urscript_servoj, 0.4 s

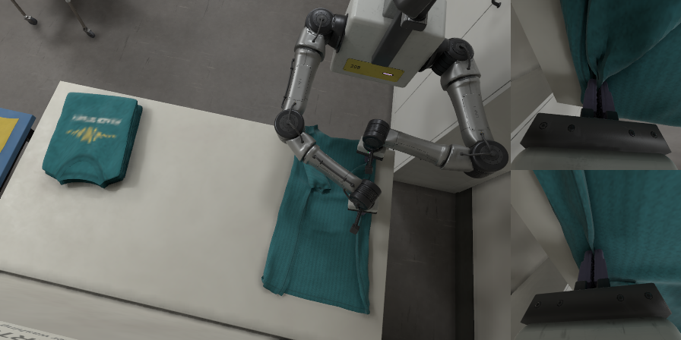R joints 77 7 -79 72 83 -81 -119, 579 74 21, -2 27 -96, 3 -96 -27, 2. L joints 89 23 -100 124 -97 97 89, 372 77 22, 6 25 -97, -21 -94 -26, 4. Torso joints 174. Base. Camera 929 -274 1138, -33 -5 -94, -24 97 3
servoj([1.3388, 0.1213, -1.3841, 1.2501, 1.4425, -1.4052, -2.0835]) # right
rq_move(249) # right
servoj([1.5504, 0.4086, -1.7507, 2.1690, -1.7000, 1.6877, 1.5499]) # left
rq_move(244) # left
set_torso([0.174])
set_base([0.000, 0.000, 0.0000])

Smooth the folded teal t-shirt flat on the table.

servoj([1.3326, 0.1616, -1.3570, 1.2910, 1.4579, -1.3911, -2.0906]) # right
rq_move(255) # right
servoj([1.5688, 0.3656, -1.7432, 2.1433, -1.6611, 1.7266, 1.5876]) # left
rq_move(255) # left
set_base([0.000, 0.000, -0.0001])
